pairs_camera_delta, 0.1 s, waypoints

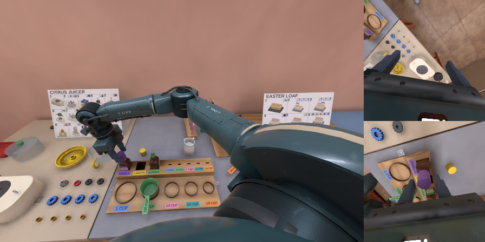R -259 141 512, 14 78 61, -5 -61 79, 46. L -505 127 103, 1 79 61, -77 39 -50, 110. Base. Head -40 38. Camera 565, 0 -79 -61

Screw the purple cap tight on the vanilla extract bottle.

R: position x=-1 y=-13 z=-9 rotation rx=+0.0 ry=-1.4 rz=-1.0 | L: position x=+1 y=+0 z=+0 rotation rx=+0.4 ry=-0.4 rz=+0.4 | base forward=+0 left=+0 turn_left=+0.0 | head pan=+0.9 tilt=+0.0
